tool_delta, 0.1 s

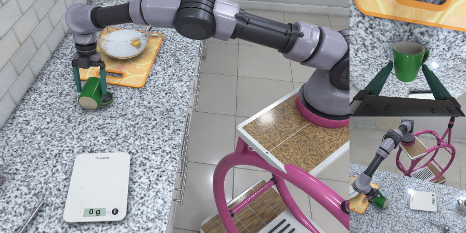R -299 756 799, -4 96 -27, 99 0 -15, 80. Camera 816, 0 75 66, 100 1 0

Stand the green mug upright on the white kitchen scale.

R501499517500500500500
